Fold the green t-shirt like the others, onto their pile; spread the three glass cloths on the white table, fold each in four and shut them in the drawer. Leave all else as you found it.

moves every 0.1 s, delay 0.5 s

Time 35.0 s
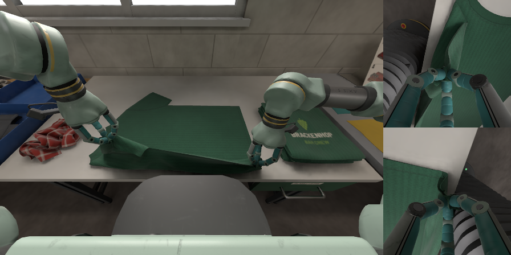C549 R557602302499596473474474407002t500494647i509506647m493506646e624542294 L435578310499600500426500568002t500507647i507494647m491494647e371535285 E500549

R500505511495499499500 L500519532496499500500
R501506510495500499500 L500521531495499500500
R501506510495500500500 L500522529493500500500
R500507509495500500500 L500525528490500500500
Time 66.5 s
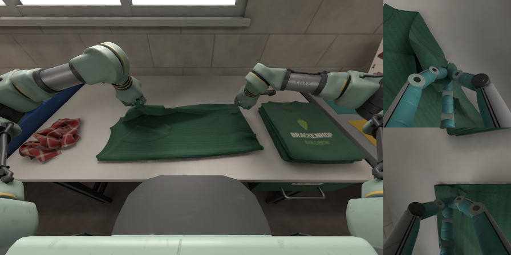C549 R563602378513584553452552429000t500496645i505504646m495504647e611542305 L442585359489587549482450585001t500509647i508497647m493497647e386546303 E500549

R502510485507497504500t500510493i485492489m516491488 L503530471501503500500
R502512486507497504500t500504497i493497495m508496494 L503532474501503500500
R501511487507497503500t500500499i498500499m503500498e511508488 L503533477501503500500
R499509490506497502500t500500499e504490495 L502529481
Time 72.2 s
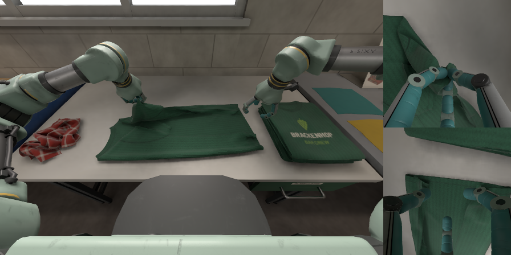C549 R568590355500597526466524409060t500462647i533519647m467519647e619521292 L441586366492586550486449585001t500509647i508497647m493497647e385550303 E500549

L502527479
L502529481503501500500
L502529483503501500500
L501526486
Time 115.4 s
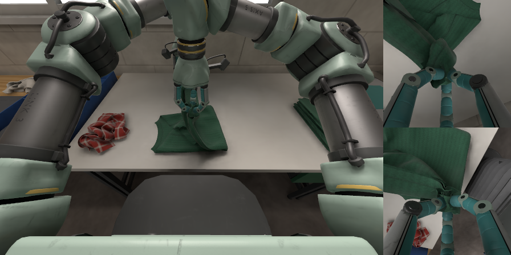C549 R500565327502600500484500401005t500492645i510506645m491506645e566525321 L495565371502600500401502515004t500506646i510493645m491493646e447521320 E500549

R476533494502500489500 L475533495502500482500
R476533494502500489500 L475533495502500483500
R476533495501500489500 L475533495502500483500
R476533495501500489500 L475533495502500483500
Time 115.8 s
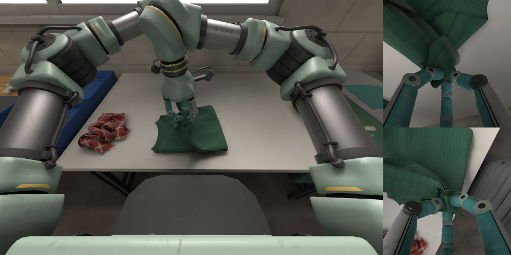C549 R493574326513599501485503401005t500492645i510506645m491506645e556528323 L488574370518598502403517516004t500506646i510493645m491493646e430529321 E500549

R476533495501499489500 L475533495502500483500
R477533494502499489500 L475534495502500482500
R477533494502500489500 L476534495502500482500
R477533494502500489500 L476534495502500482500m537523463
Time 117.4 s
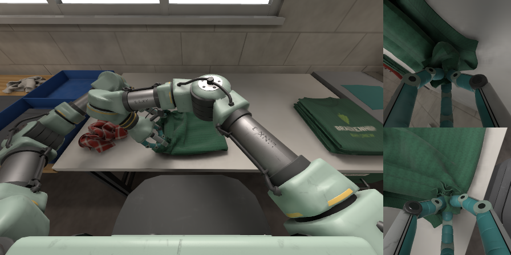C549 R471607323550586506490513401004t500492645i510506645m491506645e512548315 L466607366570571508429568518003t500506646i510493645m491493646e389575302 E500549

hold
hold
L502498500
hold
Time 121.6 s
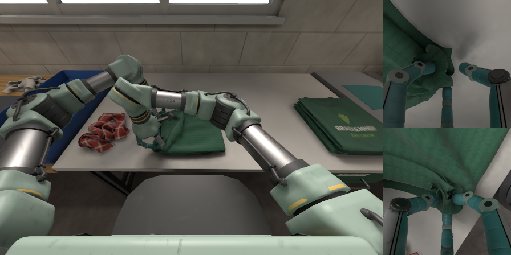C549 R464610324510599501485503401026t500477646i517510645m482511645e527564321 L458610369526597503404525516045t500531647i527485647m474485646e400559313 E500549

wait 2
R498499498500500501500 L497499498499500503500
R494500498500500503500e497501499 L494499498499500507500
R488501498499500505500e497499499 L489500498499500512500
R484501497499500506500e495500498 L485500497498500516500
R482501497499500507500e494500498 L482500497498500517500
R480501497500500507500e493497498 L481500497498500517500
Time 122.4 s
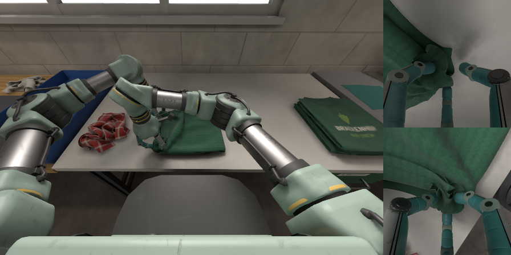C549 R464610324510599501485503401028t500477646i519511646m481511646e527564321 L458610370526597503404525516045t500531647i527485647m474485646e400559313 E500549

R479500497e489496496 L479500497499500512500
R479500496500500503500e486490496 L478500497
R482499496e484492495 L480499497
R486499497e487492496 L484499496
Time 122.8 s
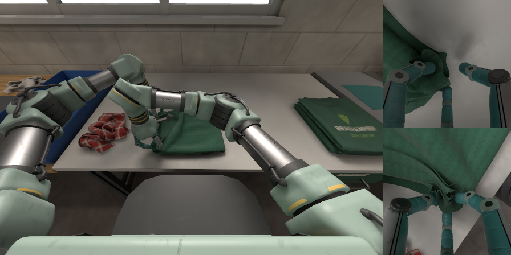C549 R461610323506600500485501401028t500477646i519511646m481511646e526564321 L455610369515599502402515515045t500531647i527485647m474485646e401557314 E500549

R491498498e491494497 L491498497
R497499499
hold
hold
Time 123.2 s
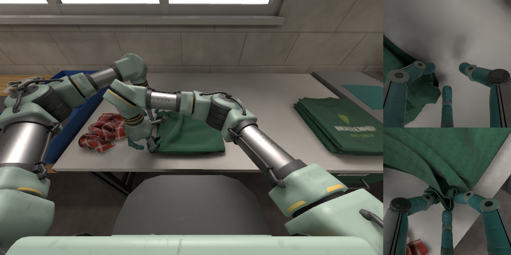C549 R453611323501600500485500401028t500477646i519511646m481511646e521562319 L447611368501600500401501515045t500531647i527485647m474485646e401554314 E500549

hold
R500491499 L499492499
R499483499 L497483499
R499470499 L496471499
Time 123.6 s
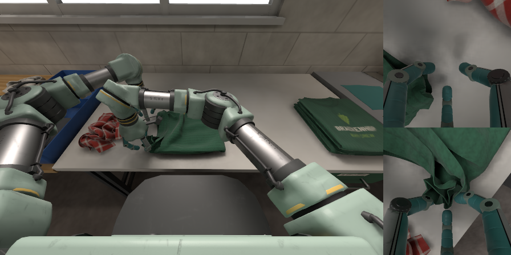C549 R450611322500600500485500401028t500477646i519511646m481511646e520560319 L444611368500600500401500515045t500531647i527485647m474485646e400554313 E500549

R501462499 L498462499
R506458499t500496500i505503500m495503501 L502457499
R514459499t500493500i507504500m493504501 L507457500
R525465500 L513463500
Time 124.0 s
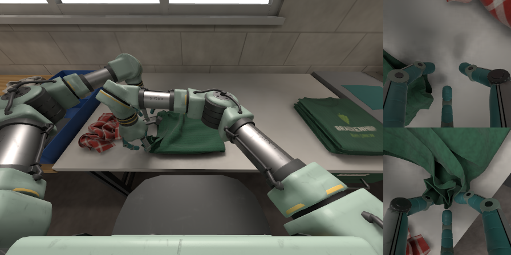C549 R450610322500600500485500401028t500477646i519511646m481511646e519559318 L443610368500600500401500515045t500531647i527485647m474485646e399553313 E500549

R534471501 L518469501
R540477501m498501500 L521475501
R543480501e537492510 L523477501
R544482501e538493509 L523479501
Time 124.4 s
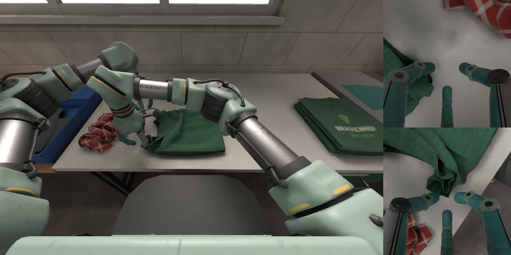C549 R450601322500600500485500401030t500476646i520511646m480511646e519552319 L442601368500600500401500515045t500531647i527485647m474485646e399547312 E500549

R543483501e538496508 L524481501
R538485501e535495506 L521483501
R530489501 L517487500
R519493500
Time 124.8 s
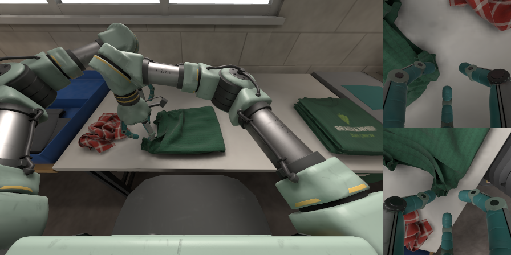C549 R459591323500600500485500401043t500470646i526515646m474515647e528545322 L447590369500600500401500515045t500531647i527485647m474485646e403540314 E500549

R510496499 L505495499
hold
hold
hold
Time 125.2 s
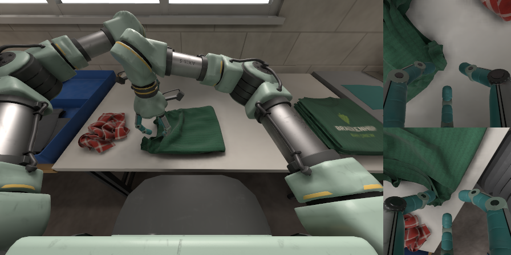C549 R472585324500600500485500401044t500470646i526515646m474515647e540543324 L454584369500600500401500515045t500531647i527485647m474485646e408535316 E500549

R508499499500497500500t500495500i504503500m496502500 L511499499500503500500t500504500i504498500m496498500
R517500499500493500500t500491500i508505500m492504500 L521500500500507500500t500509500i507496500m492496500
R529501499500488500500m493504500 L537502501500512500500t500508500m493496500
R539503499500484500500 L549503501500516500500
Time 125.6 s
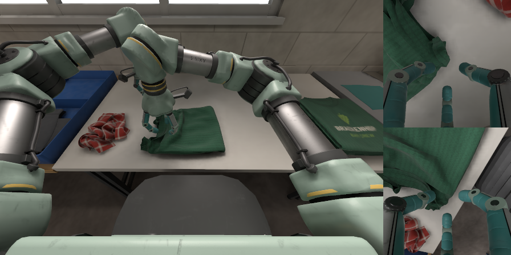C549 R476584324500600500485500401044t500470646i526515646m474515647e544543325 L456583369500600500401500515045t500531647i527485647m474485646e410534317 E500549

R545503498500482500500 L557503501500518500500
R547504498500481500500 L559503501501519500500
R547504498500480500500 L559503501501520500500
R546504498500480500500 L559503501501520500500
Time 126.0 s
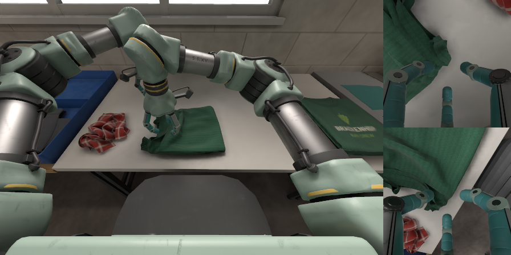C549 R478584324500600500488500401052t500466646i529517647m471517647e546543325 L459583370500600500402500518052t500534647i529483647m471483646e412534317 E500549

R546503498500480500500 L559504501500520500500
R547503499500480500500 L559504501500520500500
R547503499500480500500e547501488 L559504501501520500500
R547504499500480500500e546502486 L559503501501520500500
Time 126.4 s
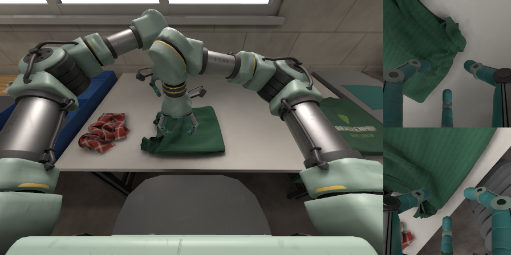C549 R491585324500600500506500400062t500461646i534520647m466519647e559543325 L475584370500600500407500536061t500539647i533481647m466481646e425536322 E500549

R546504498500480499500e544502485 L559504501501520500500
R545504498500481499500 L557503501500519500500
R538503498500484500500 L549503501500517500500
R530502498500487500500 L538502499501513500500
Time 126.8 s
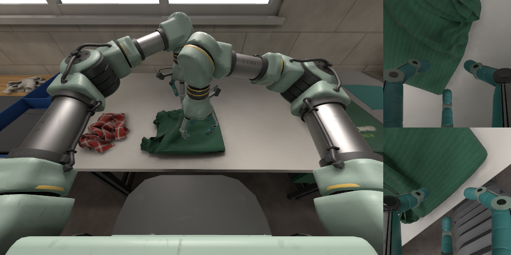C549 R508587324500600500531500405062t500461646i534520647m466519647e578542322 L496586372500600499419500558062t500539647i533481647m466481646e447538325 E500549

R518500498 L523501498501508500500
L510500498
R501499499500498499500
hold
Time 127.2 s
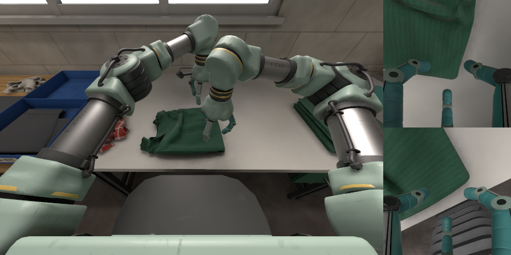C549 R521589324500600500549500413062t500461646i534520647m466519647e589543318 L513587373500600500432500573062t500539647i533481647m466481646e463540323 E500549

hold
hold
R499500499t500504501i496497500m504498500 L493498493t500508500i507495500m493496500
R499502499 L486498488t500509500i509495500m492495500
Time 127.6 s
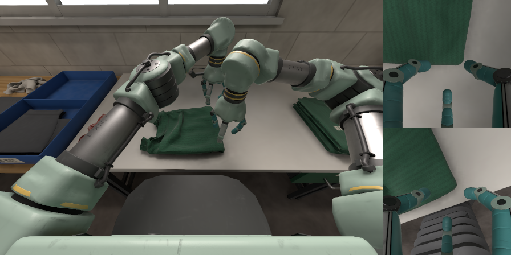C549 R528590324499600500559500419062t500461646i534520647m466519647e596543315 L522588373499600500441500581062t500539647i533481647m466481646e479540319 E500549

R498505500t500504500i496497500m504498500 L475499482t500508500
R498508500i499499500 L467500477
R499509500t500510497i488494496m512493496 L463500473m498499500
R500510499t500502500i498499500m502499500 L462501471
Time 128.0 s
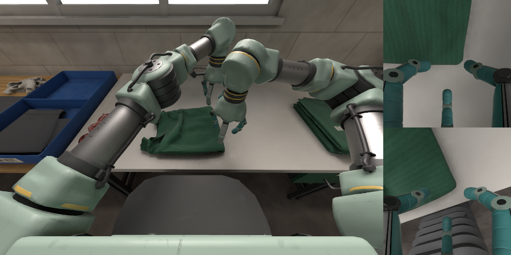C549 R529590324500600500559500420062t500461646i534520647m466519647e597543315 L523589373500600500441500581062t500539647i533481647m466481646e480540318 E500549

R500510499t500510498i488493496m512493496 L462501471
R500510500t500497502i504502502m496502502 L462501472
R499511500t500497501 L461502473
R499512500 L461502474
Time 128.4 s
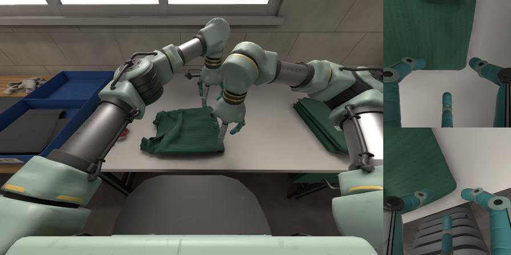C549 R528592324500600500559500420053t500465646i530517646m470517647e596544315 L517588369500600501441499581080t500548647i542476647m459476646e465542323 E500549

R499515500 L461504474
R499517499 L461505476
R500520499 L462510477
R499521499 L463515480
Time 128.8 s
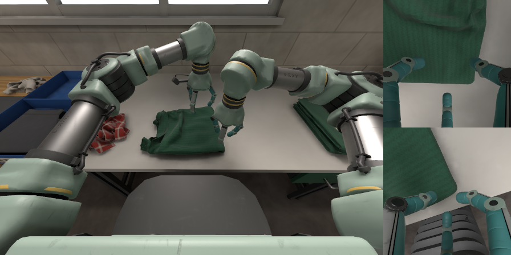C549 R529595324500600500559500420035t500473645i521512644m479512644e597546315 L505589361500600501441499581081t500549647i542476647m458476646e445542325 E500549

R500522499 L466522482
R500522499 L470526485
R500520499 L478527489
R500516499 L486524493
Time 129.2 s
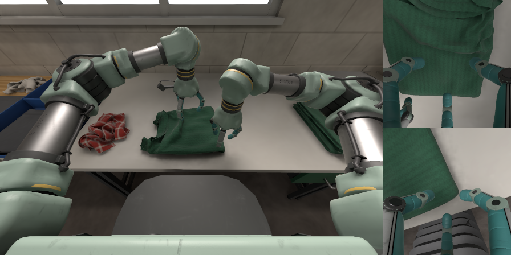C549 R529600324500600500559500420047t500468647i528516647m473516647e597549315 L493590353500600501441499581081t500549647i542476647m458476646e430542324 E500549

R500512499 L492521496
R500509498 L494518497
R500506499 L495516498
R500504499 L496514498
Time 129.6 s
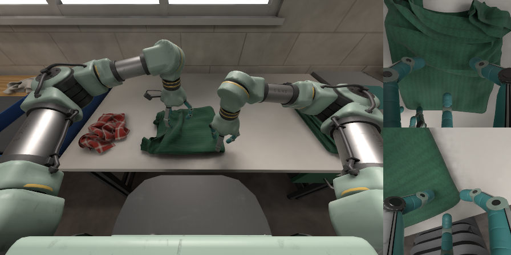C549 R529607324500600500559500420048t500468647i528516647m473516647e598554315 L482597347500600500441500581081t500549647i542476647m458476646e417547321 E500549

hold
L499504499
hold
hold
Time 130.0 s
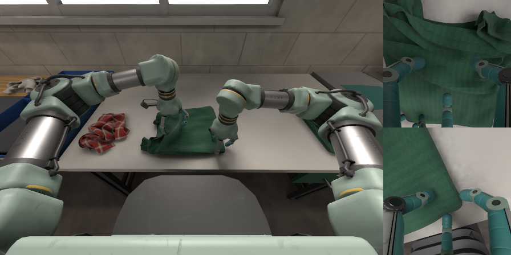C549 R529612324500600500559500420048t500468647i528516647m473516647e598557315 L478605345500600500441500581081t500549647i542476647m458476646e413553320 E500549

hold
hold
hold
R499500499 L499499499
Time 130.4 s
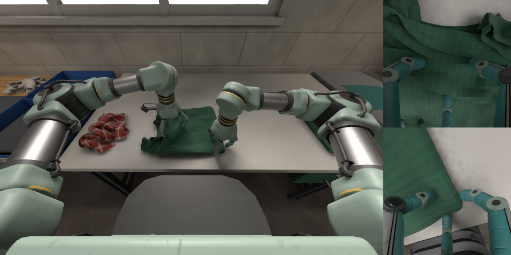C549 R529614324500600500559500420047t500468646i528516647m473516647e598558314 L477608345500600500441500581081t500549647i542476647m458476646e412556320 E500549

R498500499
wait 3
Rt500503500i496498500m504498500
Rt500504500
R499499499t500504500i495498500m505497500
Rt500505500i495497500m505497500
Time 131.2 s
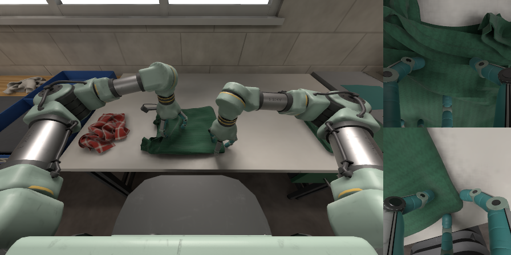C549 R529614324500600500559500419047t500468646i528516647m473516647e598558315 L477609345500600500441500581081t500549647i542476647m458476646e412556319 E500549

Rt500505500m505497500
Rt500505500i495497500m505497500
Rt500505500i495497500m505497500
Rt500505500i495497500m505497500
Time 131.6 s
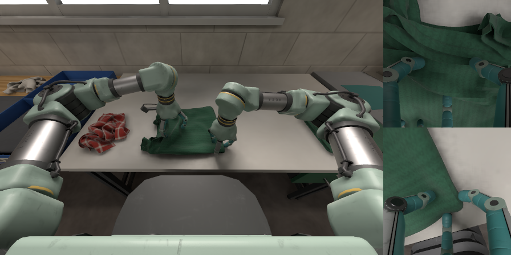C549 R528614324500600500559500419042t500471646i525514647m475514647e598558315 L477609345500600500441500581081t500549647i542476647m458476646e412556319 E500549

Rt500506500i495497500m506497500
Rt500506499i494497499m506497499
Rt500506499i494497499m507496499
Rt500506499i494496499m507496499
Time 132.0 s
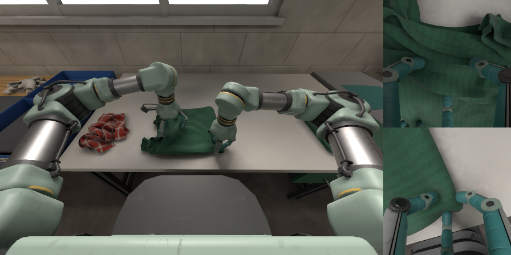C549 R528614324500600500559500420032t500475647i520512647m480511647e598558315 L477609345500600500441500581081t500549647i542476647m458476646e412556319 E500549

hold
Rt500506500i495496500m506497499
Ri494497500m507496499
Rt500506499i494497499
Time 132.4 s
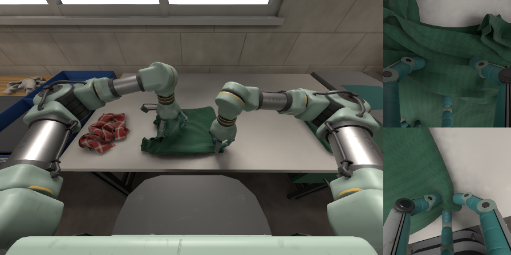C549 R528614324500600500559500420021t500480647i516510647m485509647e597558315 L477609345500600500441500581081t500549647i542476647m458476646e412556319 E500549

Rt500503499i496498498m504498498
Rt500516492i480489487m521488486
Rt500527483i467481472m535481471
Rt500534475i459477459m542477457
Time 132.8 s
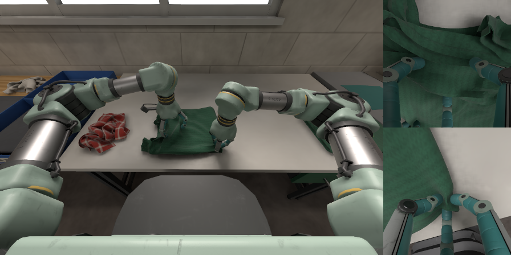C549 R528614324500600500559500420014t500484647i513507648m488507648e597558315 L477609345500600500441500581081t500549647i542476647m458476646e412556319 E500549

Rt500532477m541478459
Ri461478461m540478459
R499500499
hold
hold
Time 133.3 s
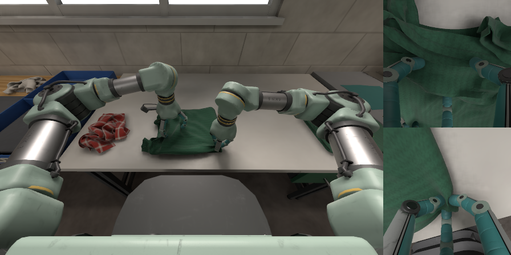C549 R528614324500600500559500420006t500489646i510505647m490504647e597558315 L477609345500600500441500581081t500549647i542476647m458476646e412556319 E500549

R499500499
R498500499
hold
R498500498
hold
R498500498
hold
R498500499
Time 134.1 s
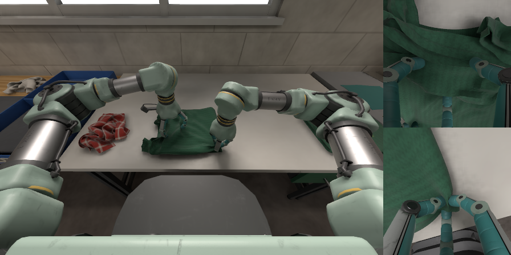C549 R528614324500600500559500419004t500490645i509504646m491504647e597558315 L477609345500600500441500581081t500549647i542476647m458476646e412556320 E500549

R498500499
hold
R498500499
R498500499
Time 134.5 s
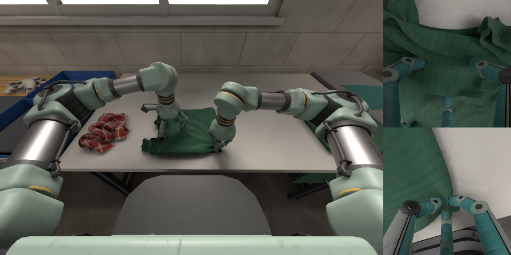C549 R527614324500600500559500419004t500490645i509504646m491504647e597558315 L477609345500600500441500581081t500549647i542476647m458476646e412556319 E500549

hold
hold
hold
L495501498
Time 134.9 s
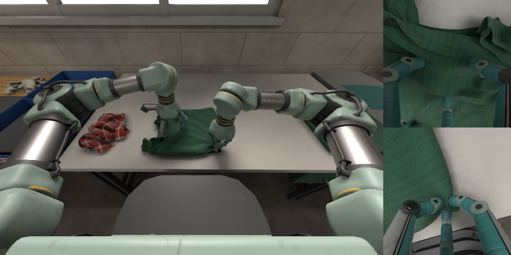C549 R527614324500600500559500419004t500490645i509504646m491504647e596558315 L477609345500600500441500581081t500549647i542476647m458476646e412556319 E500549

L489502498
L480504497e485512493
L473504497e479512490
L469504496e476510488
R499500499 L467503496
L467503495
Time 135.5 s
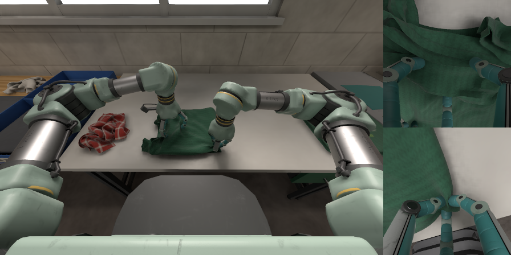C549 R527614324500600500559500419004t500490645i509504646m491504647e596558316 L477609345500600500441500581081t500549647i542476647m458476646e412556319 E500549

L467503495
L467502495
L467502496
L467502496
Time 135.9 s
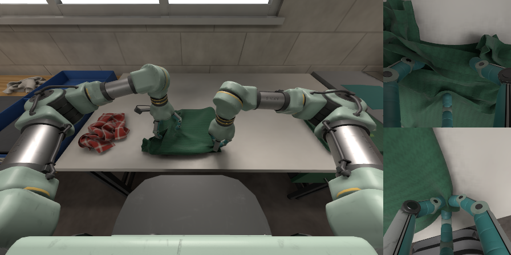C549 R527613324500600500559500419004t500490645i509504646m491504647e596558316 L470610345500600500441500581082t500549647i542476647m457475646e406558316 E500549

L467503496
L467503495
L468503495
L472502496
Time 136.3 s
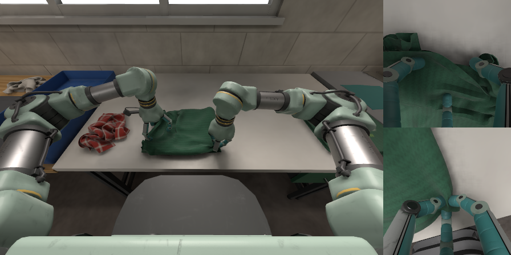C549 R527613324500600500559500419004t500490645i509504646m491504647e596558316 L459611343500600500441500581081t500549647i542476647m457475646e397560311 E500549

L479501497
L487500498
hold
hold
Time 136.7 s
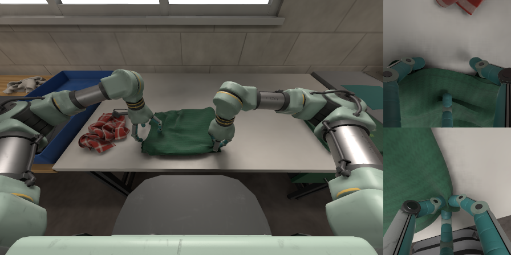C549 R527613324500600500559500419004t500490645i509504646m491504647e596558316 L448613342500600500441500581081t500549647i542476647m457476646e389561305 E500549

hold
hold
L501490499t500492500i493504500m507504500
L502480500t500488500i490506500m511506500
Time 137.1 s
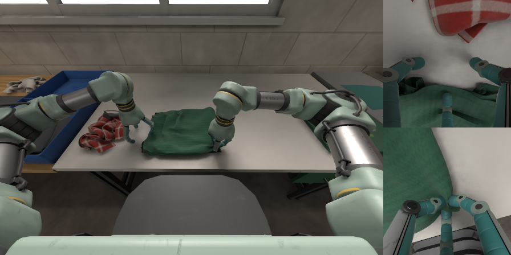C549 R527613324500600500559500419004t500490645i509504646m491504647e596558316 L440614342500600500441500581081t500549647i542476647m457476646e384562301 E500549

L506466503t500488500i489506500m510506500
L512458506i490505500m510506500
L524459511t500491498i488507497m511506498
L535465515t500497500i497502500m502501500
L544472518t500492498i491505497m509505497e540484530
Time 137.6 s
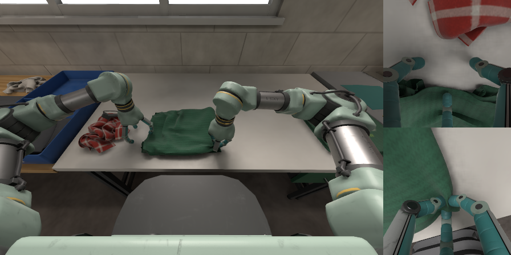C549 R527613324500600500559500419004t500490645i509504646m491504647e596558316 L440613341500600500441500581079t500547647i541477647m459476646e383561301 E500549

L549477519t500482494i479512491m521512491e546486531
L551480519t500501501i502499501m499499501
L552482519i509495503
L552485519
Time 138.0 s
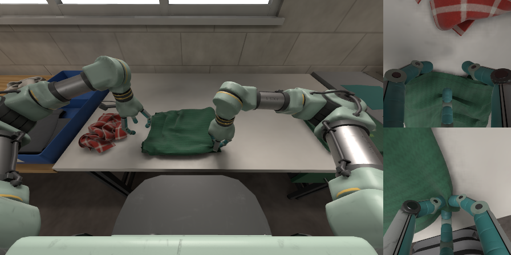C549 R527613324500600500559500419004t500490645i509504646m491504647e596558316 L443602343500600500441500581050t500534646i528484646m471484646e386553304 E500549

L552487520
L553491519t500501500
L553493519
L553497519
